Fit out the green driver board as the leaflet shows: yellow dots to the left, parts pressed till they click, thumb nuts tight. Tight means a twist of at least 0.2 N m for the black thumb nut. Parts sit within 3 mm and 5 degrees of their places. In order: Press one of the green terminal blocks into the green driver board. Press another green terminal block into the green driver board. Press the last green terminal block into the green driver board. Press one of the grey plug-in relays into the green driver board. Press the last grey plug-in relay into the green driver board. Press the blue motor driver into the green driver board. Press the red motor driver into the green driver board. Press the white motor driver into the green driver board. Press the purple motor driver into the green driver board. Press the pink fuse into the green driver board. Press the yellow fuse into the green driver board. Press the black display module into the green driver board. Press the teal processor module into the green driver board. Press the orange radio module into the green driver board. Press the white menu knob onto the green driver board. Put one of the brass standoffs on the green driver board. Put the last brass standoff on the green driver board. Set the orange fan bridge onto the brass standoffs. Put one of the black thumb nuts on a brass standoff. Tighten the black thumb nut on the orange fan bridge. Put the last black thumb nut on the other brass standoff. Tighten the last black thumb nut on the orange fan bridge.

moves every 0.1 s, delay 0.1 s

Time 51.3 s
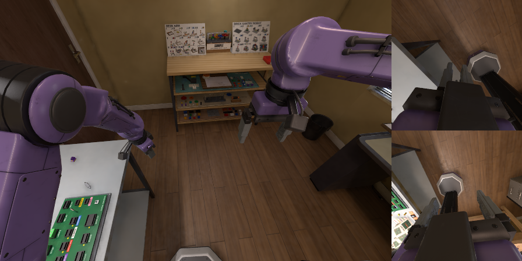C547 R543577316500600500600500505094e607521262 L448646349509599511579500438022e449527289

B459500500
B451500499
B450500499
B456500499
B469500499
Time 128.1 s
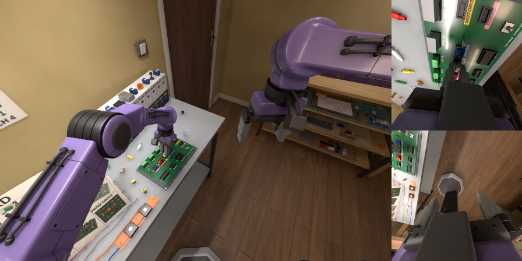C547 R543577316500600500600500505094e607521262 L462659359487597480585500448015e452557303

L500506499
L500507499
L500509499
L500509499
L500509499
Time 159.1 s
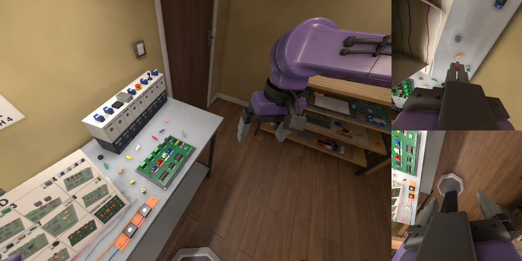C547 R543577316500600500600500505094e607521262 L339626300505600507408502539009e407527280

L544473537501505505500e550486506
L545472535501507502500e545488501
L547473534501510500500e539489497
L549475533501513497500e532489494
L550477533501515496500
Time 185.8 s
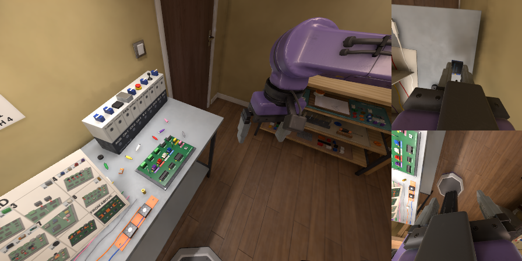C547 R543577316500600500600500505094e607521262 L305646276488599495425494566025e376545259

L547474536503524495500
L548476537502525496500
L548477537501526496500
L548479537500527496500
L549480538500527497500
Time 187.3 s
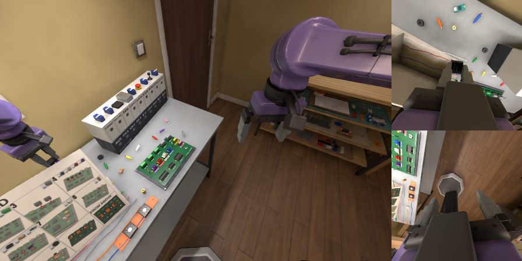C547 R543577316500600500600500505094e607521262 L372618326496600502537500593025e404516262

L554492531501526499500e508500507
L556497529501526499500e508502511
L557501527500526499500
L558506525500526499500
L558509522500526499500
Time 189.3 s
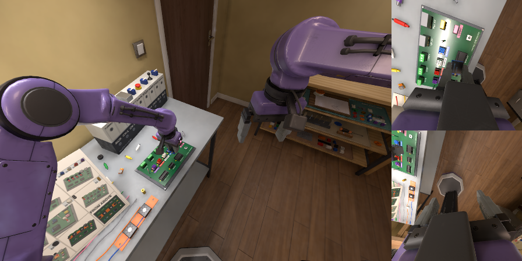C547 R543577316500600500600500505094e607521262 L475648357506599512590500457025e437537297

L507526501502508499500
L501515501
hold
L500501500
L500500500
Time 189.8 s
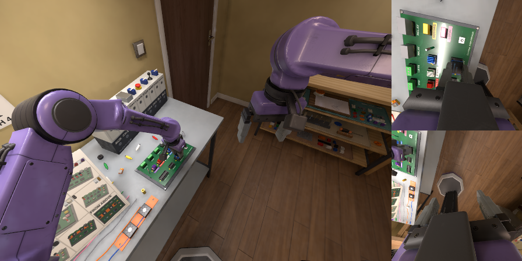C547 R543577316500600500600500505094e607521262 L479657357509599514586500448025e440544300

hold
hold
hold
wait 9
L500500500498500498500
L499500501497500496500
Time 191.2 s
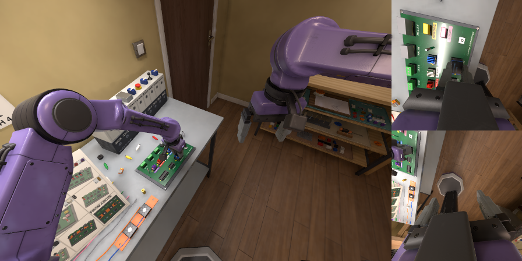C547 R543577316500600500600500505094e607521262 L479657357509599514586500449025e440544300

L499502501
L499504501499500498500
L500505500
L500505500
L500505499
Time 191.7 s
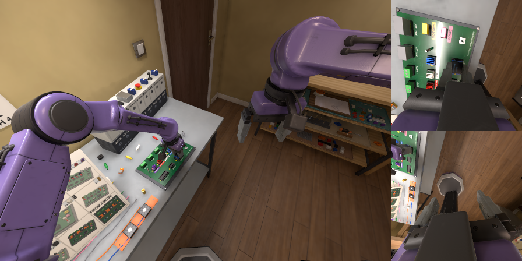C547 R543577316500600500600500505094e607521262 L479658358513599511586495449025e437547301

L500506499
L500507499
L500508500
L500509500
L500510500
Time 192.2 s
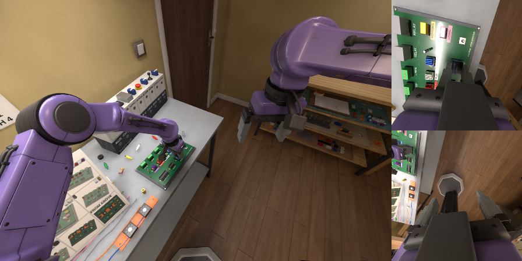C546 R543577316500600500600500505094e607521262 L479660358513599511586495449025e437548302

hold
hold
L500504500
L500501500
L500500500
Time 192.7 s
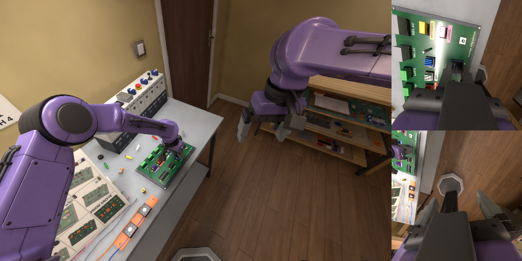C546 R543577316500600500600500505094e607521262 L479661358512599511586495449025e437549303

L500499500
hold
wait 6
L500499500500500500514
L500499500500500500510
hold
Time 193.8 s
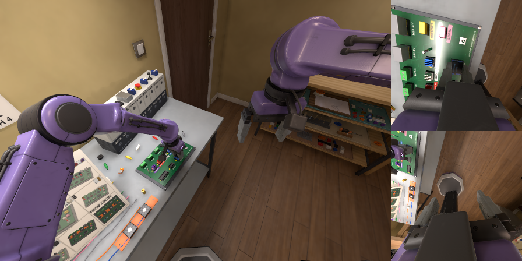C547 R543577316500600500600500505094e607521262 L479661358512599511586495449027e437548302

hold
L499496499
L498488499
L492477498499499501500e490484493
L482466496499497502500e484476489
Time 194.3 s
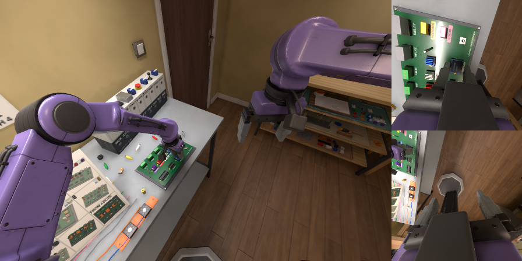C547 R543577316500600500600500505094e607521262 L478659358512599511586495449035e437547301

L469460494498496503500
L457461491498495503500
L448465489497495503500
L443469489497494503500
L441473489497493503500
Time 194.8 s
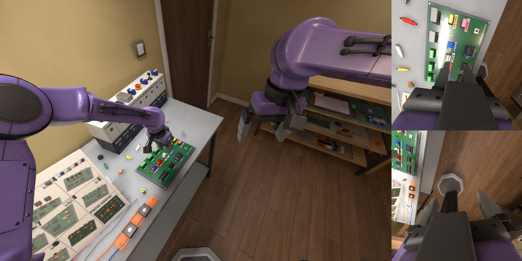C547 R543577316500600500600500505094e607521262 L463642355508599509589497454035e426534294

L440476489498493503500
L439480488498492503500
L437482488498492503500e469490476
L436485488498492503500e469494476
L436488488498492503500
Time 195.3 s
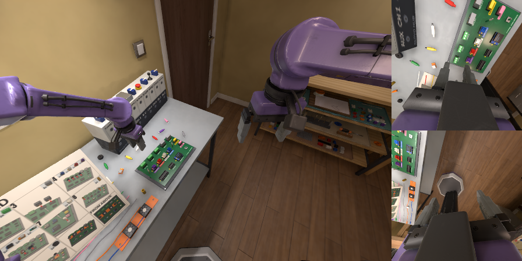C547 R543577316500600500600500505094e607521262 L436631350503600507594500465035e412526282

L435490489498492503500
L435491489497491502500
L435493489497491502500
L435496489497491502500e477507485
L435499490497492502500e478510488
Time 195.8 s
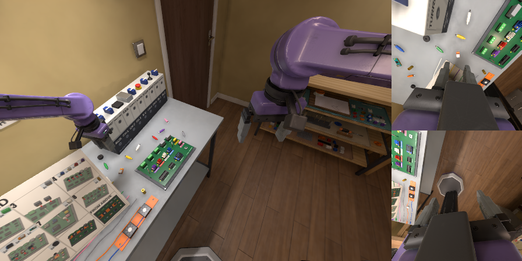C547 R543577316500600500600500505094e607521262 L406626345499600504598501478035e399525272

L435502490497492502500e479512490
L435507489498493503500e481513492
L436512488499493503500
L437516488500493503500
L438519488501493503500
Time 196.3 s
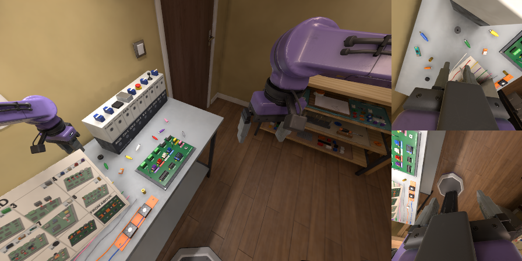C547 R543577316500600500600500505094e607521262 L376628340496600501599504490035e389531267

L440523488501494503500
L442527488501494504500
L443531488500495504500e484530503
L445533489500495504500e485534505
L450537490500495504500
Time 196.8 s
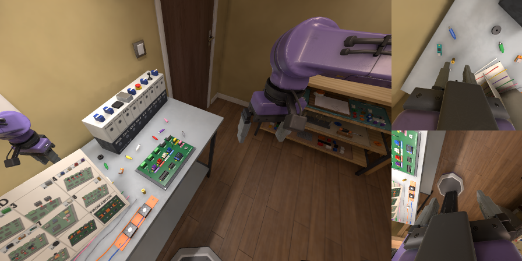C547 R543577316500600500600500505094e607521262 L348639334492600501600508500035e382542267

L458541492500496504500
L470540494500497504500
L484533497
L494521500
L499510501
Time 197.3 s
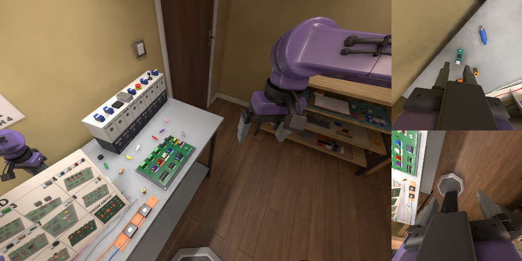C547 R543577316500600500600500505094e607521262 L331656330488599499599512506035e379558272

hold
hold
L500500500500499500500
L500500500
hold
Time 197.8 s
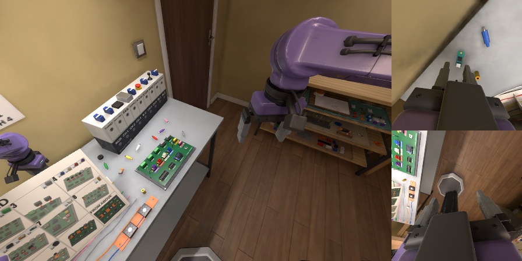C547 R543577316500600500600500505094e607521262 L330659331487599499599513506035e378559273

hold
L502505499
L502511499
L502517499500499500500
L501518500
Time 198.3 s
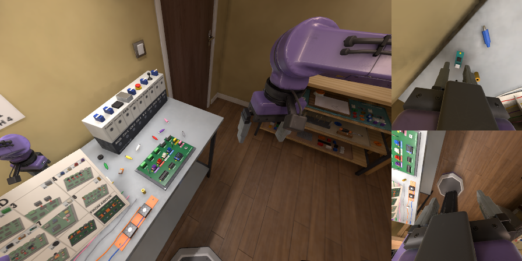C547 R543577316500600500600500505094e607521262 L331661331487599499599513507035e378560273

L501515500
L500509500
L500504500
hold
hold
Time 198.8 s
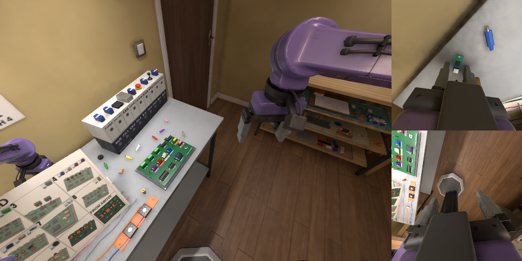C547 R543577316500600500600500505094e607521262 L331667330487599499599513508035e379564275

hold
L500500500500500500465
hold
hold
hold
hold
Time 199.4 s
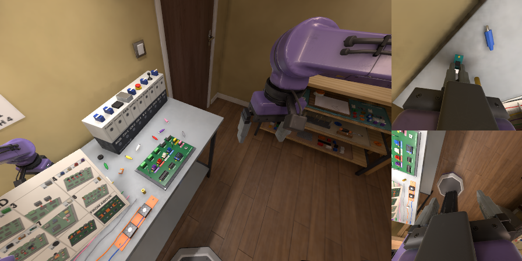C547 R543577316500600500600500505094e607521262 L331666330487599499599513508011e379564275

hold
L500493500
L501484500500501500500
L505470500500507500500
L512460499500514499500
L524455499500523498500e494465473
L536455499499529497500e495466469
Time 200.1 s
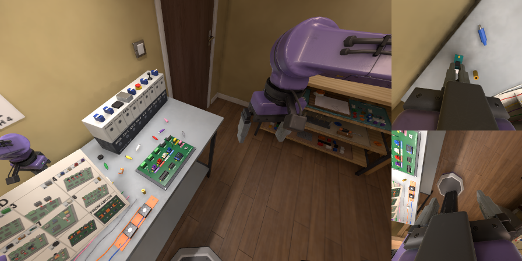C547 R543577316500600500600500505094e607521262 L333657330487599501599513499011e378556271

L543458502498534496500
L545460505498536496500
L546464508498538496500
L546466509497539497500
L548469509497539498500e501490491
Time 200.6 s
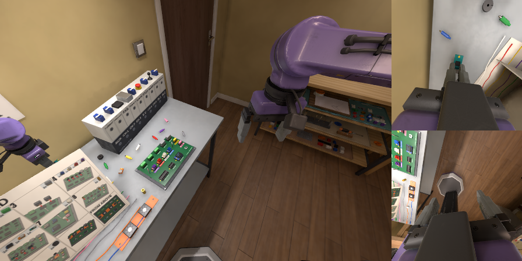C547 R543576316500600500600500505094e607521262 L351638332493600505586508449011e377543259

L549470510497539498500
L551473510497538498500
L552475511496538498500
L552478511495538499500
L552481510495538499500
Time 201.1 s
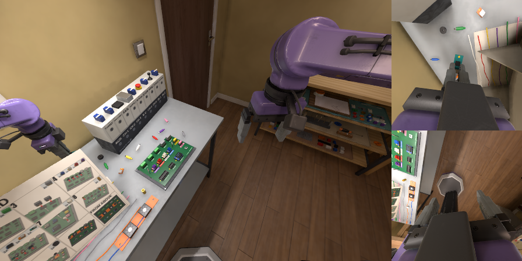C547 R543577316500600500600500505094e607521262 L374625336498600502540503408011e379538258

L552486507495538500500e510495514
L552489505497538501500e509496513
L552495501498538502500e509496511
L553499498499538502500e508496509
L554504494500538501500
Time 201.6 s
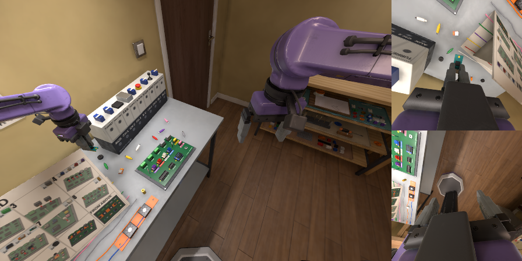C547 R543577316500600500600500505094e607521262 L398618339496600497479496402011e384535264

L554508492502538500500
L554513491502538499500
L553516491502538498500
L552521491500538497500
L550524492500538496500e506514521
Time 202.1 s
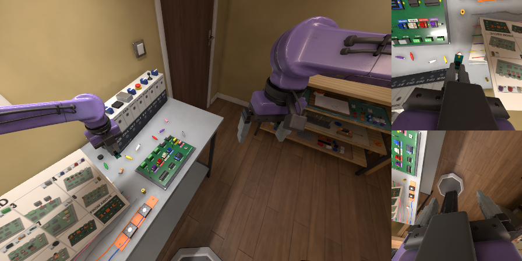C547 R543577316500600500600500505094e607521262 L424622336494600501426497433011e387535269

L549527494499538497500e508516525
L548529495499538497500
L547531497499538498500
L545533498499537498500
L543535500499537499500
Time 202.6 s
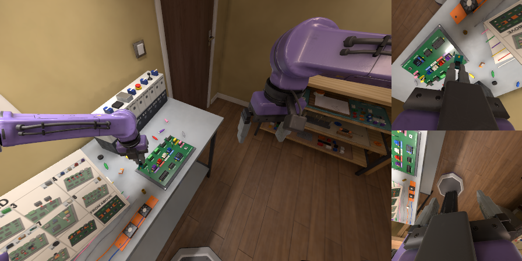C547 R543577316500600500600500505094e607521262 L447635333499600501401499489011e393541281

L540537502499537499500
L531538503500533499500
L522537502500526499500e514528519
L511531501500518500500
L505523501500511500500
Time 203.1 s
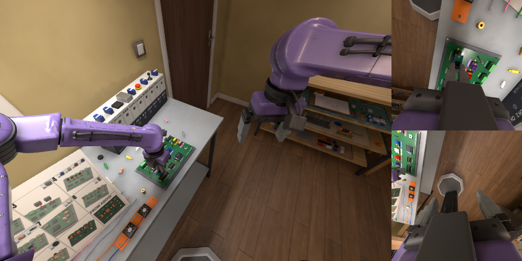C547 R543577316500600500600500505094e607521262 L463652333500600500410500543011e404552294

L501513501
L500506500
hold
hold
hold
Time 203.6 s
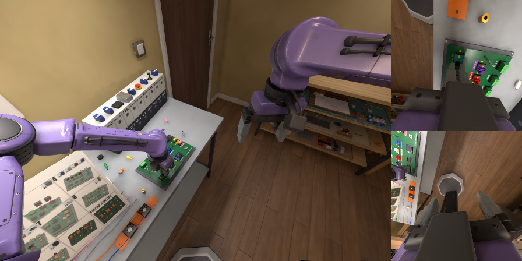C547 R543577316500600500600500505094e607521262 L465658334500600500414500551011e406556297

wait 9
L499501501500500498500
L499502502499500496500
L499503502
L499504501
L500504501
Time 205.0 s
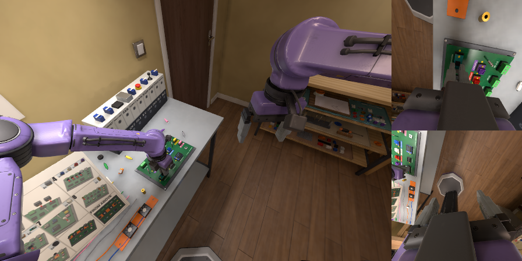C547 R543577316500600500600500505094e607521262 L464659334503600499414503551011e404558296

L500505500
L500507500
L499509500
L499511500
L499512500
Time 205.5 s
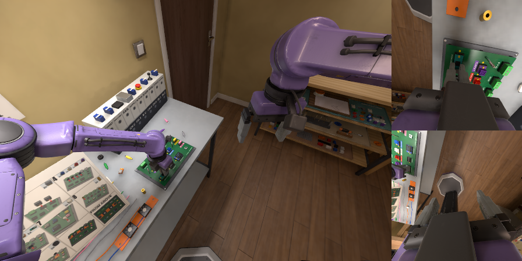C546 R543577316500600500600500505094e607521262 L464660335503600499414503551011e405559297

hold
L499508500
L499504500
L499501500
L499500500
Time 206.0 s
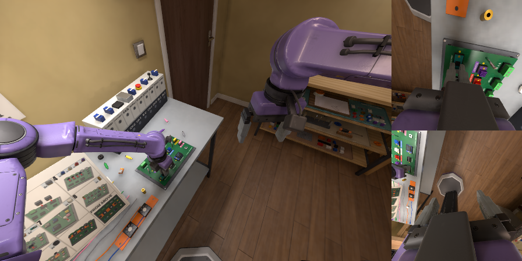C546 R543577316500600500600500505094e607521263 L464661335503600499414503551011e405559297

L499499500
hold
hold
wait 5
L499499500500500500515
L499499500500500500510
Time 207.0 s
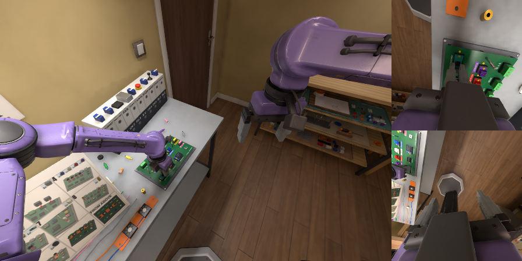C547 R543577316500600500600500505094e607521262 L464661334503600499414504551011e405559297

hold
hold
L501496500
L501490500
L500479499500501500512e495491495
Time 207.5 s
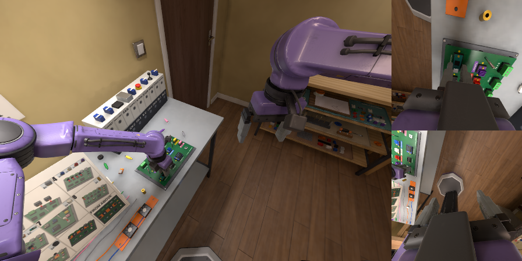C547 R543577316500600500600500505094e607521262 L464660334503600499414504551021e404559296

L500467499e493486492
L500464499e493484491
L500470500
L500481500
hold
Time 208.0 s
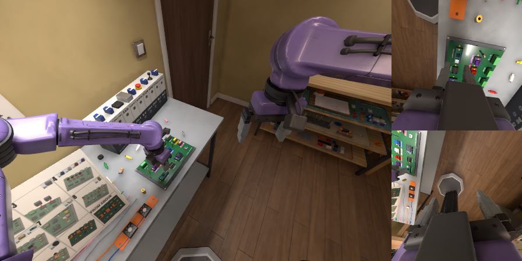C547 R543577316500600500600500505094e607521262 L464647334504600499415504552033e402552293

hold
hold
hold
hold
Le511486501
Le522471500
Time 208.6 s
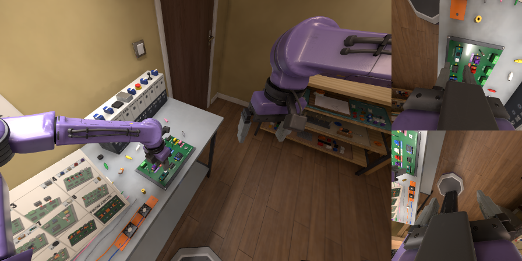C547 R543577316500600500600500505094e607521262 L464645334503600499415504552033e402551293

Le531463499
Le535464498
Le537467497
Le538470496
Le530480497
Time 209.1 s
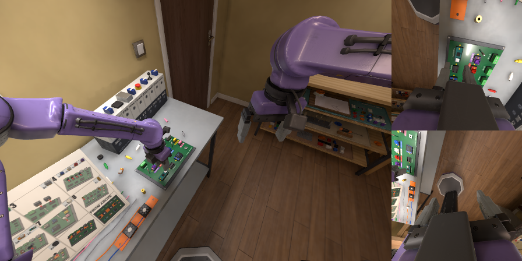C547 R543577316500600500600500505094e607521262 L464645334503600499415504552033e415536292

hold
hold
hold
L493501501500498501500
L486502501500496501500
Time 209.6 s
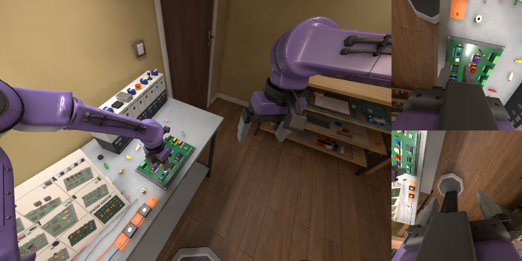C547 R543577316500600500600500505094e607521262 L464645334503600499415504552033e422531291

L474504503501493503500
L463506504502489504500
L451508505502486505500
L444509505502484506500
L441510505502483506500
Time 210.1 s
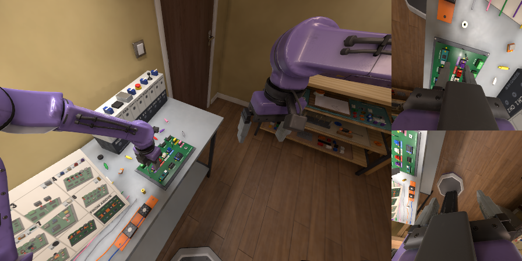C547 R543577316500600500600500505094e607521262 L451648336499600501408499540033e419530290

L441511505502483507500
L441511505501482507500
L442512505501483507500
L446513504501484506500
L453514503500486506500
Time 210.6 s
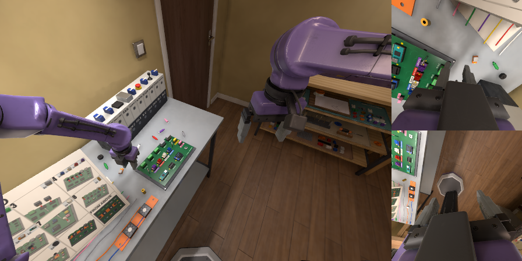C547 R543577316500600500600500505094e607521262 L424653338489599501402489513033e414532289

L467513502500490505500
L480511502500494503500
L491507501
hold
L500500499
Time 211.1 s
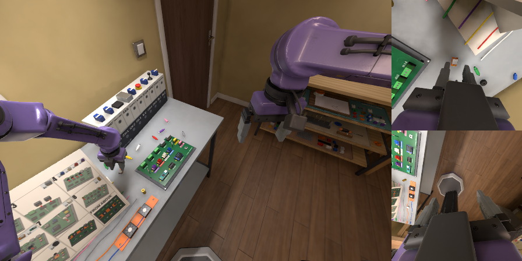C547 R543577316500600500600500505094e607521262 L409658339483599499401483498033e412536291

hold
hold
hold
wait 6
L500506500
L500512500
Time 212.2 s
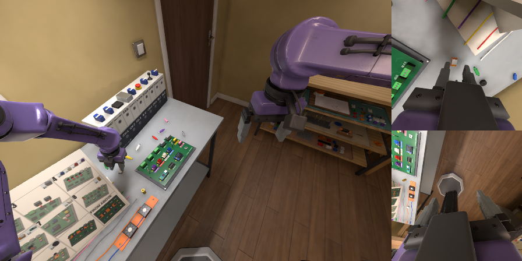C547 R543577316500600500600500505094e607521262 L409658339483598499402483499033e412536291

L500517500
L500518501
L500515501501501500500
L500510500
L500505500
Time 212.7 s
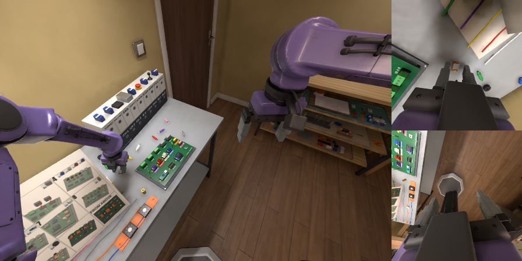C547 R543577316500600500600500505094e607521262 L409665339483598499402483499033e413541294

hold
hold
hold
L500500500500500500467
hold
hold
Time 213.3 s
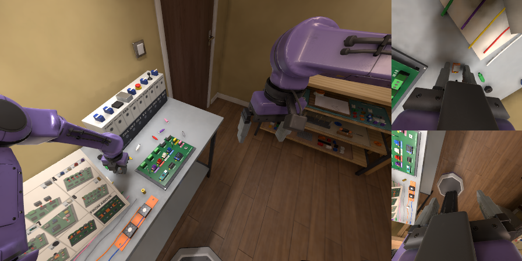C547 R543577316500600500600500505094e607521262 L409667339483598500402483499033e413542294

hold
hold
hold
L500492500
L501483499500499500500
L506473498501493499500
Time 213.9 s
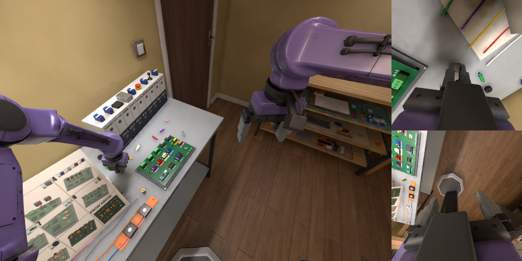C547 R543577316500600500600500505094e607521262 L409666339483598500402483499014e413541294

L513469497502486498500
L524473498503477496500
L533481499504469494500
L536488501504464494500e522488499
L534490504503462494500e523491501
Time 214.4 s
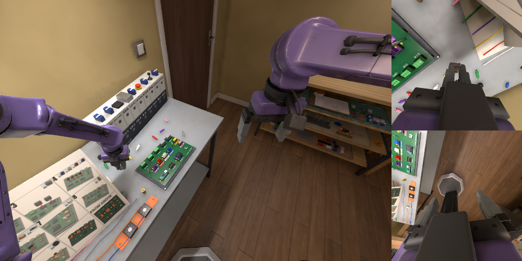C547 R543577316500600500600500505094e607521262 L417654339487599500405488473014e416532290

L533490506502462494500
L533490507502462495500
L534491507501462496500
L535492507501461497500
L536494508500461497500
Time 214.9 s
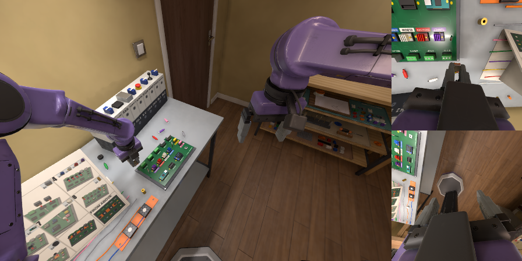C547 R543577316500600500600500505094e607521262 L433650341495600499438496422014e428529290

L535496508500461498500
L535497508500462499500
L534498508499462500500
L532497509498461500500
L529497510497461499500
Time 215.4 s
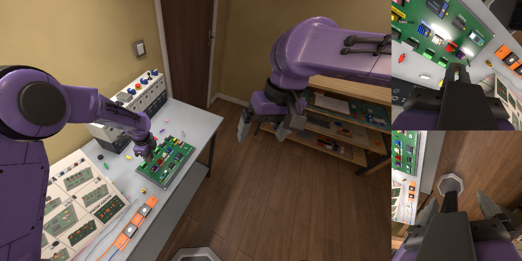C547 R543577316500600500600500505094e607521262 L449648345499600497496497400014e442529292

L524496512498461498500
L520497512498462497500
L521505507501462498500e513507502
L525515499502463501500e515508502
L527523492503466503500e518509502
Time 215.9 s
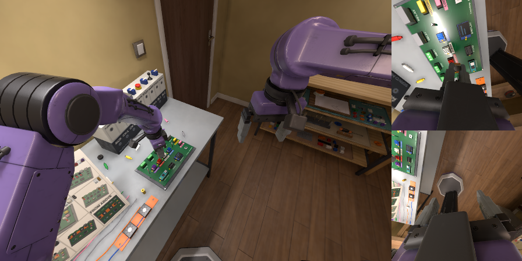C547 R543577316500600500600500505094e607521262 L461647350504600495556494417014e451533293

L526525490503471504500e519511502
L519522492502479503500e515511502
L511518494501487502500e509510503
L504510498501494501500e503506502
Le501502501
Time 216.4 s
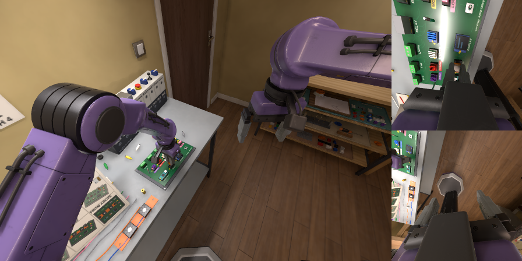C547 R543577316500600500600500505094e606521262 L471657346500600499585500447014e458538294

hold
L500499499500500500500
hold
L500500500
hold
